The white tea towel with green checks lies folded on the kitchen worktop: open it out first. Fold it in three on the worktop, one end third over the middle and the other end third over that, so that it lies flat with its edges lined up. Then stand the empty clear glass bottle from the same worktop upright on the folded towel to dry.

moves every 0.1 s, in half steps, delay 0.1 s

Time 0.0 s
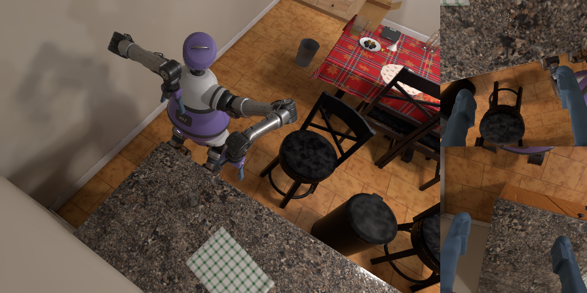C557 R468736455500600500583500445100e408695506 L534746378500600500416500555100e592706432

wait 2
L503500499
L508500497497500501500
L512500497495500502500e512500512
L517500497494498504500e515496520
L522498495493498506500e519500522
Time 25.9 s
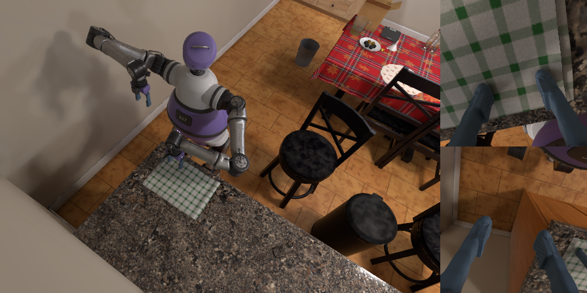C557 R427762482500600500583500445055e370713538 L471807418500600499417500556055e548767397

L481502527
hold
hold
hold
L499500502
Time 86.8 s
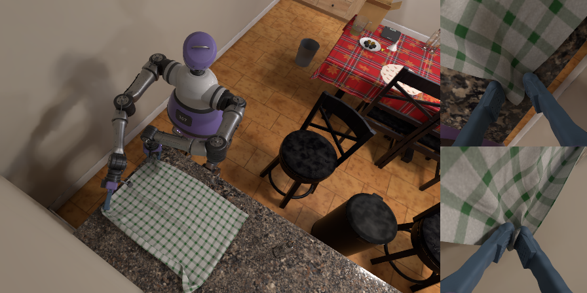C557 R398799350483551416528421446002e404764476 L443808425499600500402499480017e520742403

L500490500501498498492
L500476500501500498493
L500466500500500500495
L500466500
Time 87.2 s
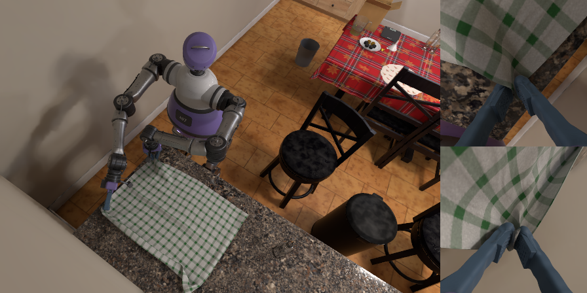C557 R398799350483551416528421446002e404764476 L443805424500600501402500480005e520741403

L500480500
L500494500
hold
hold
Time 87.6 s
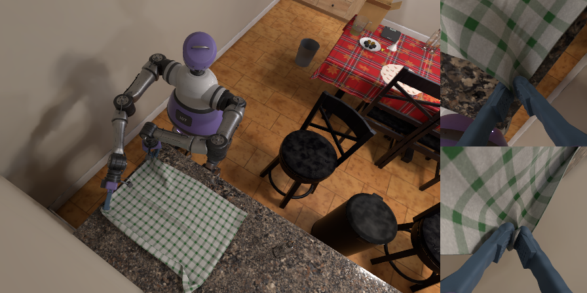C557 R398799350483551416528421446002e403764476 L443801424500600501402500479002e520739403

hold
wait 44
R504468511502502490500 L529466493492506503500
R506438520504504477500 L558434489486510507500
R508420526503506473500 L569420487485510509500e582452493
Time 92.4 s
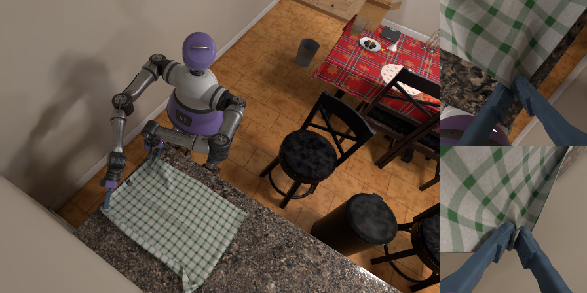C557 R398794351484553417523420445002e402763477 L447796423498600497402497482002e523737403

R508426526503506473500 L567422486485510509500e580456498
R507428523503506473500 L566422486486512507500e580462503
R507426523503508473500 L566422486486512507500e581468506
R510424526504508471500 L566422484485512509500e581474510
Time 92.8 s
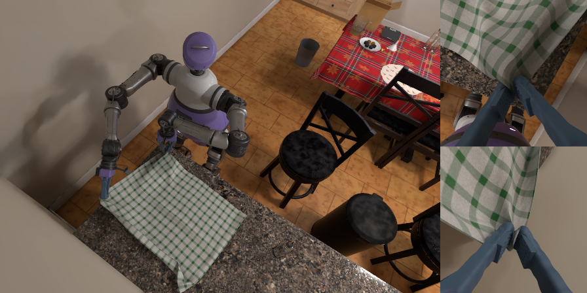C557 R400778357492557419503419442002e395755481 L462778420490598486401489492002e541728402

R511424529502506470500 L565422481485512509500e579478514
R512426532502506472500 L563422478483510508500
R510424535504508471500 L560420474483510508500
R516422538504508471500e484460521 L559420472483512508500
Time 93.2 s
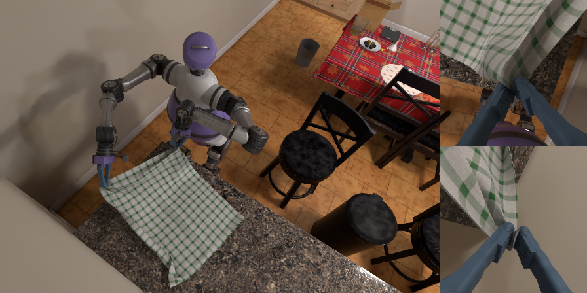C557 R403761364500560420483421441002e391748484 L476761416481595475402481502002e560723405

R519422541504506471500 L559420467483512508500
R522422545505506469500 L556420464483512508500
R523420547503508469500 L552420462483512510500
R524420550503508469500 L552420462483512510500e556504521
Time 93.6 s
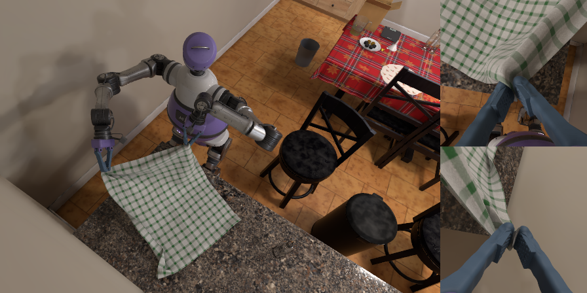C557 R407743373510561422462430440002e387740489 L489743409472590466404475514002e575724409

R525420551505506469500 L553420460483512510500e549504522
R524420550505506469500 L551418459483512510500e542508519
R526420549504508471500 L550420461483512510500e536508518
R527418552504508471500 L550420466483512510500
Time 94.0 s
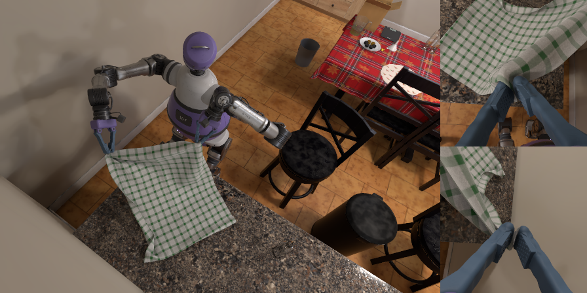C557 R413725385520560423444442441002e384733494 L501725400461582458408470527002e586725413

R531418553503508469500 L551418470483512510500
R535420555503508469500 L546418475483512510500
R536422556505506469500 L542422479483510510500
R540422557504506471500 L539424487483510510500
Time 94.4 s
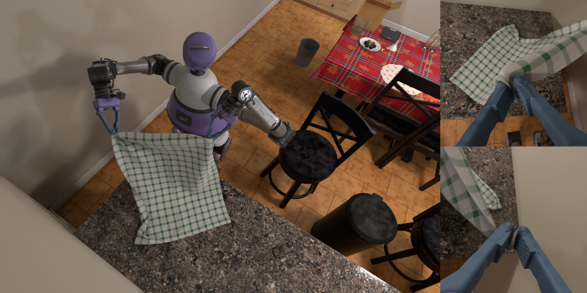C557 R420707397529556423428459444002e383726498 L512707394451573452414468540002e592726417

R544424557504506471500 L536424494484512511500
R546426558503506473500 L534426498484512511500e508486512
R546428558502508472500 L531426499483510510500e506486511
R546428558504508471500 L530428501485510509500e502484510
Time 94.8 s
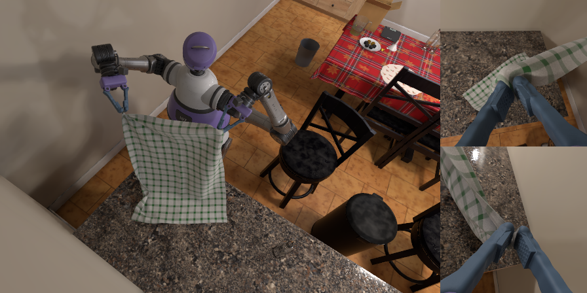C557 R430690409536551422418477447002e383719502 L520690392441563449421467551002e594724419

R546428558504506471500 L530428502485510509500
R548428559503506473500 L531428503484510511500
R548428559503506473500 L531428503483510510500
R548428559503506473500 L530428501483512510500
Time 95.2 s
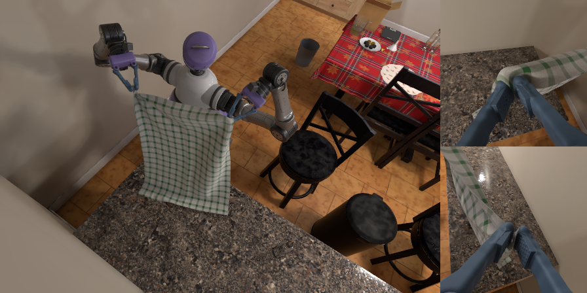C557 R442672424543544421413499451002e386710507 L527672393432550447428469563002e593719421

R546428558503506473500 L530428501485512509500
R547428556502506472500 L532428501485510509500
R548428559502508472500 L530428502484510511500e493470516
R549430561504508471500 L531428505484510511500
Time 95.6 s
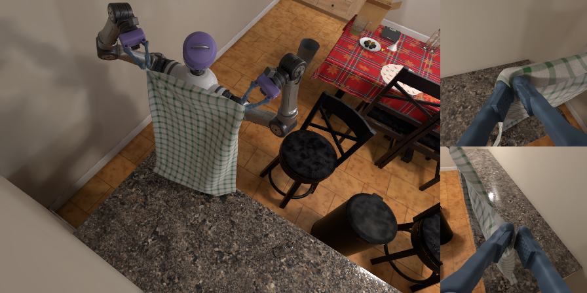C557 R452656437547536420412519457002e391701512 L534656393424540449437472572002e590713424

R551436562503506473500 L536436512485510509500
R552462569506504483500 L543464532490506502500
R551496573509502495500 L545496551497502497500
R538542557509500504500 L536542547503500493500
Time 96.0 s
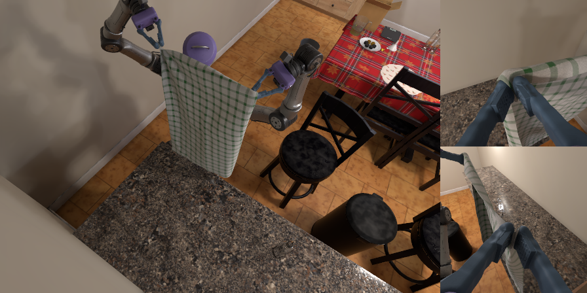C557 R464648452549534420414532461002e395695518 L543648400420534450441476577002e590709427

R521580531510500507500 L522580530507500490500
R506602507513500506500 L506602507509502489500e547570488
R498600499513498506500 L500600500509502489500e543568493
R499562502509498504500 L500564500
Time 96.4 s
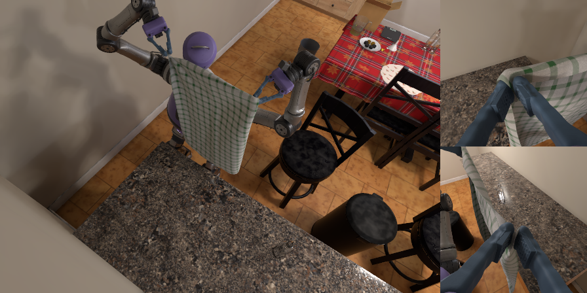C557 R467665456547541422412531463002e389699519 L546664404423541452440477576002e598719425

hold
hold
L500502500501500498500
R498500499
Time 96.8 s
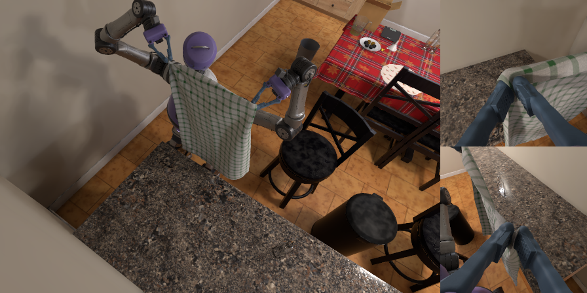C557 R467670457547544423412531464002e386702519 L546670404423544453440477576002e601724425

hold
hold
hold
hold
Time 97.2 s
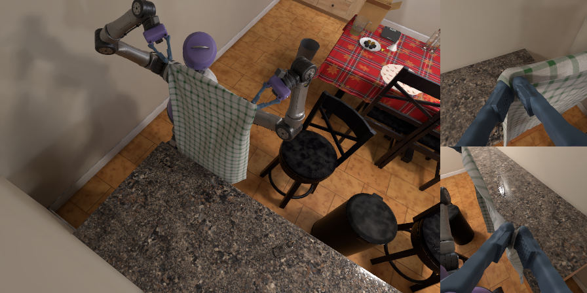C557 R466670457547543423412531464002e386702519 L546670404424544453440477576002e601724425

hold
hold
hold
hold
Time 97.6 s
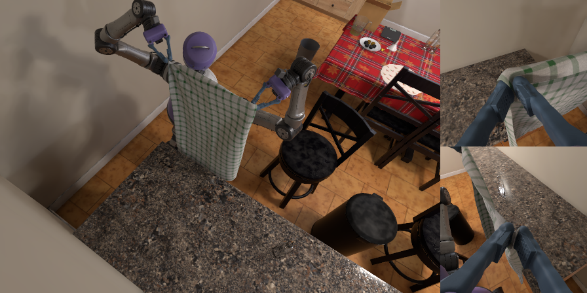C557 R466670457547543423412531464002e386702519 L546670404424544453440477576002e601724425

hold
hold
hold
hold
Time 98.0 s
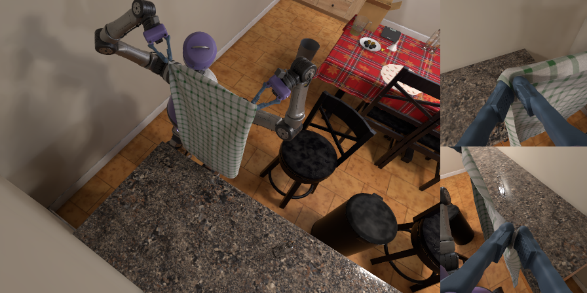C557 R466670457547543423412531464002e386702519 L546670404424544453440477576002e601724425

hold
hold
hold
hold
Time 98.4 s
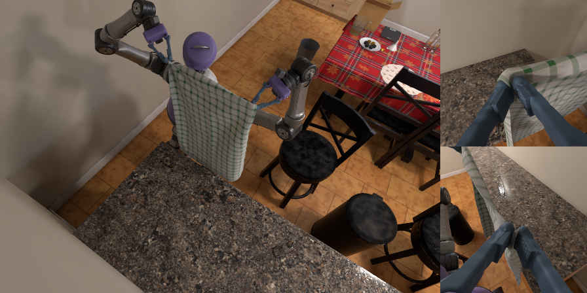C557 R466670457547543423412531464002e386702519 L546670404424544453440477576002e601724425

hold
hold
hold
hold
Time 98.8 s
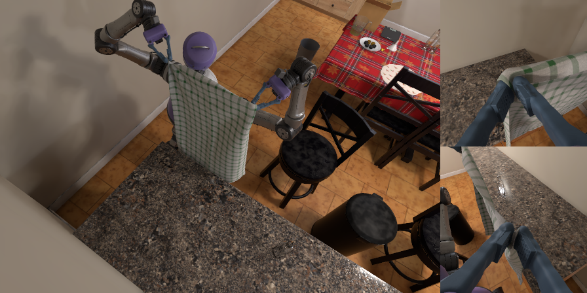C557 R466670457547543423412531464002e386702519 L546670404424544453440477576002e601724425

hold
hold
hold
hold
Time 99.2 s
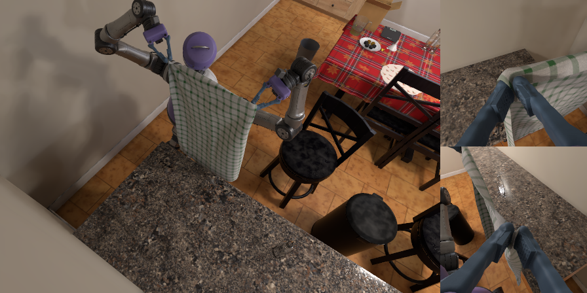C557 R466670457547543423412531464002e386702519 L546670404424544453440477576002e601724425

hold
hold
hold
hold
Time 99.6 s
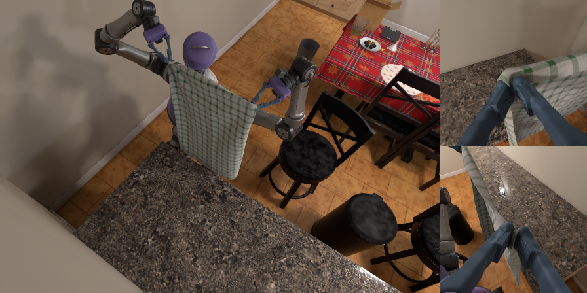C557 R466670457547543423412531464002e386702519 L546670404424544453440477576002e601724425

hold
hold
hold
hold
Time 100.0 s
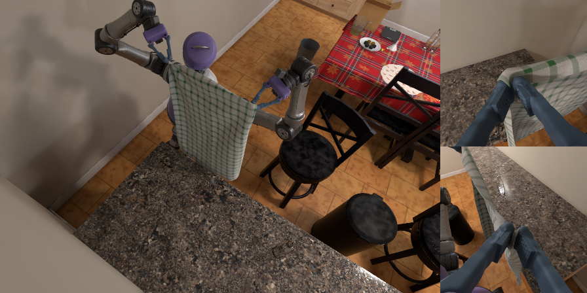C557 R466670457547543423412531464002e386702519 L546670404424544453440477576002e601724425

hold
hold
hold
hold
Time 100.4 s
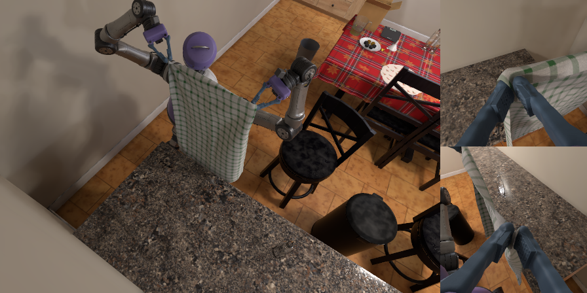C557 R466670457547543423412531464002e386702519 L546670404424544453440477576002e601724425

hold
hold
hold
hold
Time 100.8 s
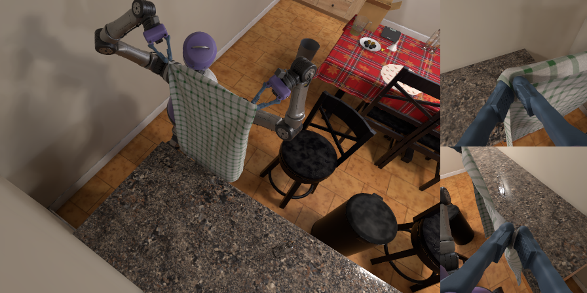C557 R466670457547543423412531464002e386702519 L546670404424544453440477576002e601724425

hold
hold
hold
hold
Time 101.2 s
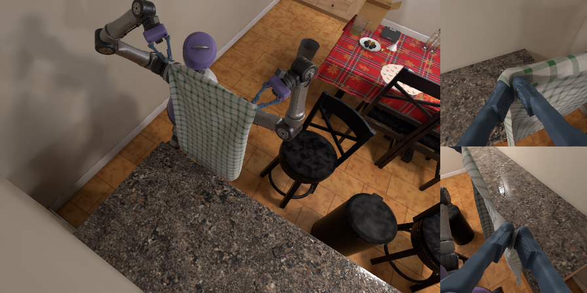C557 R466670457547543423412531464002e386702519 L546670404424544453440477576002e601724425

hold
hold
hold
hold
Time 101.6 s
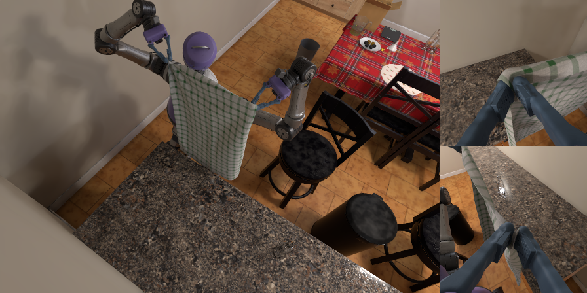C557 R466670457547543423412531464002e386702519 L546670404424544453440477576002e601724425

hold
hold
R478520466498504505500 L481516463497496497500
R454542431497508512500 L461532426494494493500
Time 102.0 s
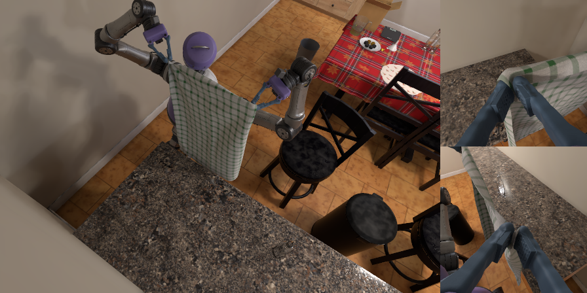C557 R465672454545544422411529464002e386703518 L545671401425544452438478576002e600725424

R444550416496508514500 L451540408495494491500
R445550418496508514500 L454538412495494491500
R447548423496510514500 L457536419493492492500e494512489
R445548423496510514500 L458538418493492492500e495510491
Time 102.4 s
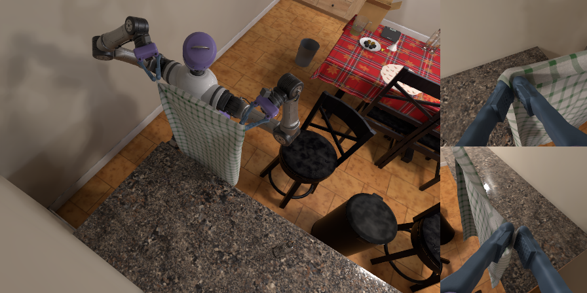C557 R453683436536545419407519469002e382709514 L534680382430548447434486574002e598729420

R443548422496510514500 L457542415493492492500
R443550422495510515500 L455544414493492490500
R443550422495510515500 L454544416493492490500
R442548424496510514500 L454544418493492492500
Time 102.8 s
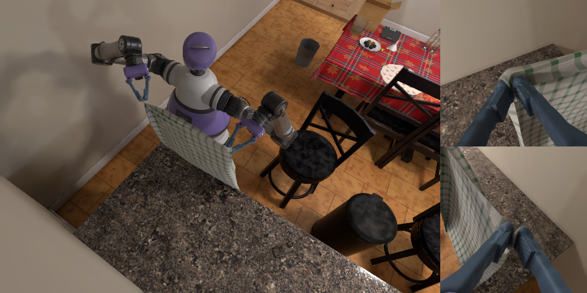C557 R442694418526546415403508475002e380716509 L523689364436550442430494571002e594730417

R442550424496510514500 L454546418493492492500
R444550424495510515500 L455548419493492492500e477504483
R444550424495510515500 L455550419493492492500e475502482
R442550424498510514500 L455548419493490492500e468504479
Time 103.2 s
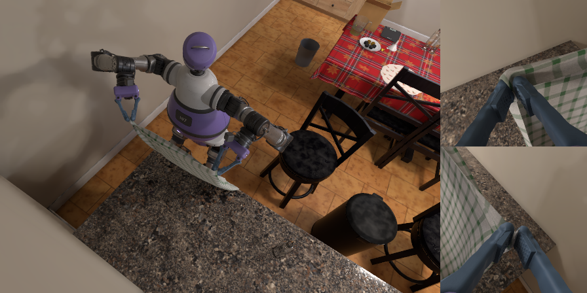C557 R430705401516545412402497481002e380721504 L512700347442551437427502568002e589731412

R442550424498510514500 L454550418493490492500e463502479
R440550423495510515500 L454550418493492492500e459500479
R442550424495510515500 L455548420493492492500
R441550425496512514500 L455548420491490491500
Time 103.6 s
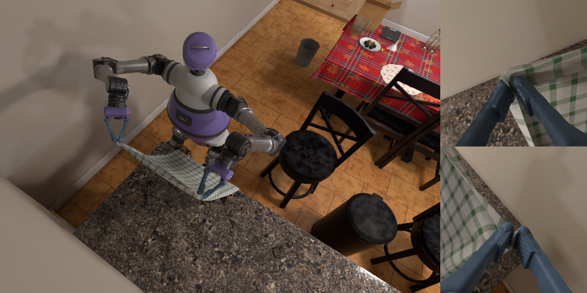C557 R420715386507544411402488487002e382725499 L502710332448552432425509565002e582732408

R441550425496512514500 L454550418491490491500
R442550424495510515500 L454550416493492490500
R440550423495510515500 L454548416493492490500
R441548425495510515500 L456546421493490492500e426500484
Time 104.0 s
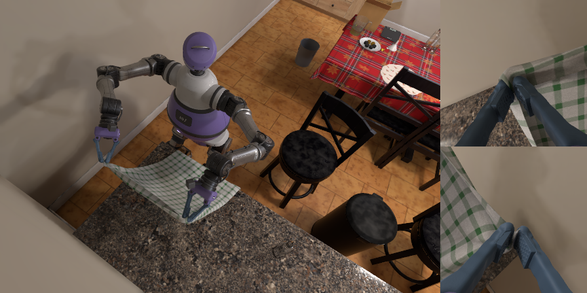C557 R409726369497542409403478493002e388731491 L491722314455552428423518561002e568732403

R449538438494510513500 L463538431492490494500e432498489
R457528450496510509500 L472526441494492495500
R461522454498508510500 L475522449494494495500
R462520457499506508500 L479520453495494496500
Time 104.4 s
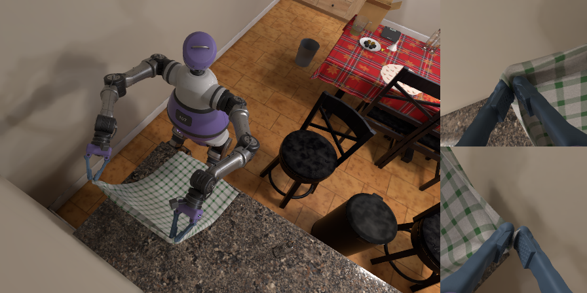C557 R399735354488538408405469500002e400736481 L481730299461551423421525557002e548733400

R474512475498506505500 L490512469497494497500
R485504493
L508494497
hold
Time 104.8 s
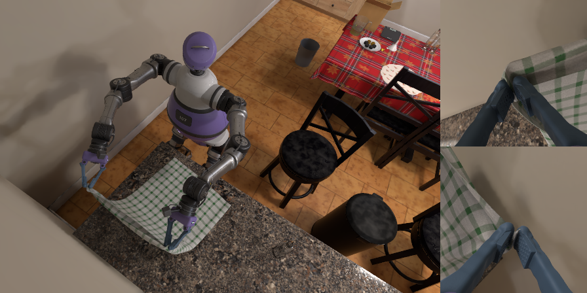C557 R397736350485537408406467502002e405738478 L478732296463550422421527555002e542733400

hold
hold
hold
L508498497
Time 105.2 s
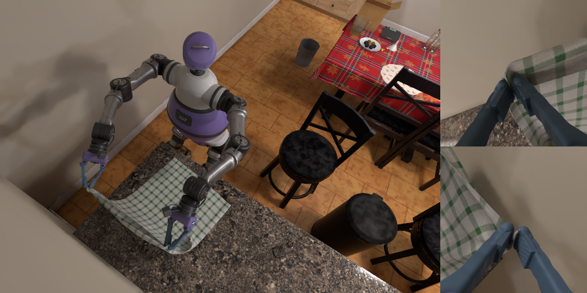C557 R397736350485537408406467502002e405738478 L478732296463550422421527555002e542733400

hold
hold
R492498503
hold
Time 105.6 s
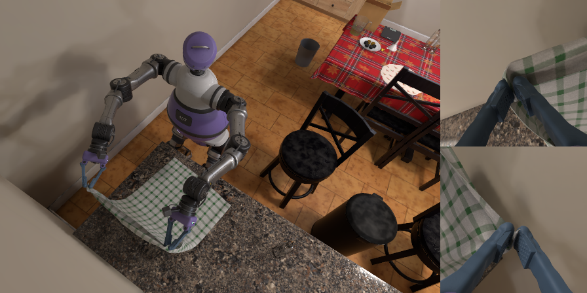C557 R397736350485537408406467502002e405738478 L478732296463550422421527555002e542733400

hold
hold
hold
hold
